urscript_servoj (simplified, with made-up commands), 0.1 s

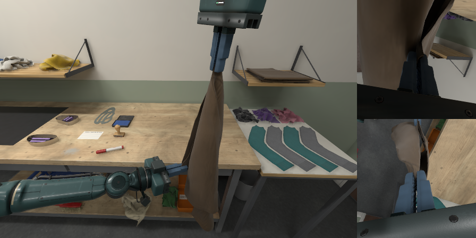R joints 131 20 -93 71 -57 107 -69, 454 -86 1142, 7 5 -100, 81 58 8, 4. L joints 64 45 -96 112 126 9 -61, 458 -15 805, 44 -88 -19, 89 45 0, 3. Torso joints 505. Base. Head 0 32. Camera 119 0 1209, 85 0 -52, 0 -100 0
right: servoj([2.2864, 0.3477, -1.6301, 1.2413, -1.0020, 1.8731, -1.2091])
right: rq_move(246)
left: servoj([1.1154, 0.7873, -1.6762, 1.9553, 2.1994, 0.1596, -1.0724])
left: rq_move(248)
set_torso([0.505])
set_base([0.000, 0.000, 0.0000])
set_head([0.0002, 0.5510])

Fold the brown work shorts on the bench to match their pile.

right: servoj([2.2846, 0.3598, -1.6370, 1.2607, -1.0075, 1.8700, -1.1919])
right: rq_move(241)
left: servoj([1.1993, 0.8013, -1.7334, 1.9631, 2.2499, 0.1247, -1.0714])
left: rq_move(255)
